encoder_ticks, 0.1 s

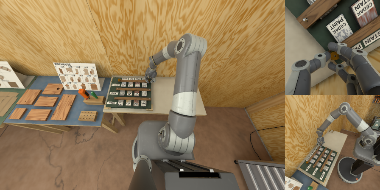R joints 10 52 22 94 -35 41 -36, 658 85 69, 6 6 -100, 65 76 8, 21, tips 0 -17 174, 30 -3 173, 0 27 178, -30 -2 172. Torso joints 866. Base. Camera 6 157 878, 50 1 -87, 1 -100 0
2160,2636,2303,3116,1648,2519,1633,21,0,-17,174,30,-3,173,0,27,178,-30,-2,172,866,0,0,2048

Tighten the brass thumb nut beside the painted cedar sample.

2129,2626,2271,3120,1678,2503,1746,5,0,3,164,30,-3,172,0,8,173,-30,-2,172,866,0,0,2048
